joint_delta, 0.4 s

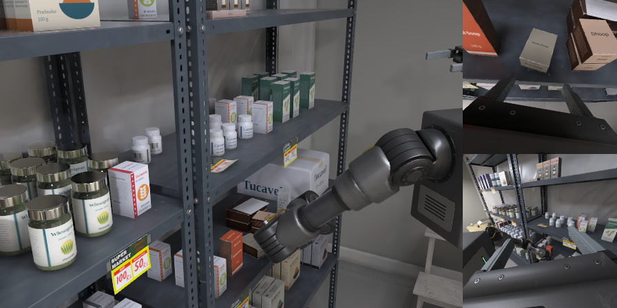R joints 84 38 -25 134 -53 11 -66, 371 -54 663, 8 99 -7, 98 -7 16, 110. L joints 29 40 -50 104 -61 -89 -38, 523 366 46, 55 46 -69, 60 -80 -6, 93. Torso joints 889. Camera -750 855 838, 92 -23 -32, -25 -97 -1

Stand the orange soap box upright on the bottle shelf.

R500500500500500500501500 L585625269620519442671512
